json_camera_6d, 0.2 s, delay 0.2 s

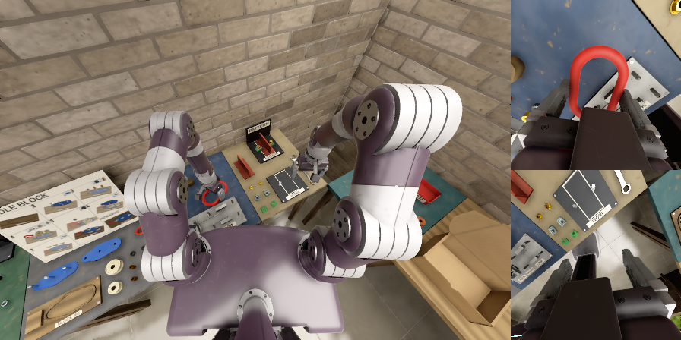R 202 23 690, 0 53 85, 100 -2 1, 94. L -208 115 870, 0 53 85, 84 47 -29, 91. Base. Camera 883, 0 -53 -85
{"right": {"position": [0.202, 0.023, 0.690], "rotation": [-0.018, -0.845, 0.535, 1.000, -0.015, 0.010], "gripper": 0.094}, "left": {"position": [-0.208, 0.115, 0.870], "rotation": [0.550, -0.707, 0.445, 0.835, 0.468, -0.289], "gripper": 0.091}, "base": [0.000, 0.000, 0.000]}

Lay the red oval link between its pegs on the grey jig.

{"right": {"position": [0.202, 0.023, 0.690], "rotation": [-0.018, -0.846, 0.533, 1.000, -0.015, 0.011], "gripper": 0.094}, "left": {"position": [-0.167, 0.186, 0.837], "rotation": [0.839, -0.457, 0.294, 0.543, 0.708, -0.451], "gripper": 0.081}, "base": [0.000, 0.000, -0.001]}
